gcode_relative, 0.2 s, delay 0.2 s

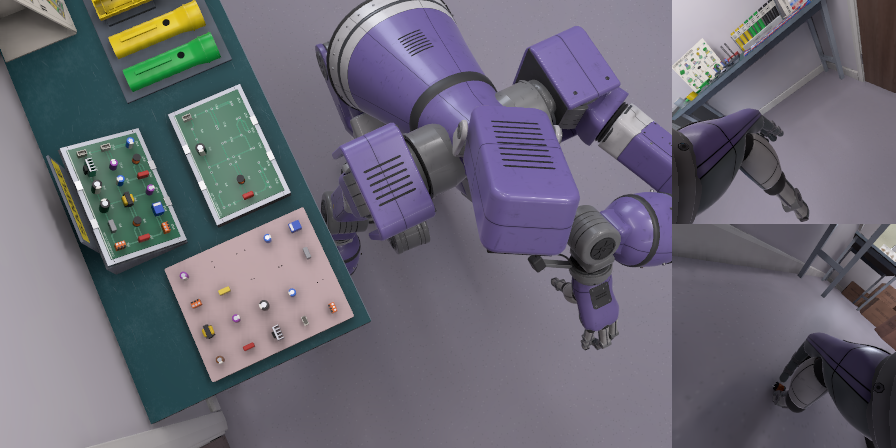R 100 -330 19, -4 -1 -100, -99 -16 4, 7, tips 15 31 124, 15 62 125, 6 44 73, -10 40 65. L 502 20 743, 0 0 -100, -100 0 0, 96, tips 15 12 123, 21 -106 124, 4 -106 125, -13 -107 122. Base. Camera 422 -422 2048, -18 11 -98, 43 90 2

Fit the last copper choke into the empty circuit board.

T1 G91 G1 X-0.1 Y0.5 Z-0.6 A0.0 B0.0 C0.0 S10.1
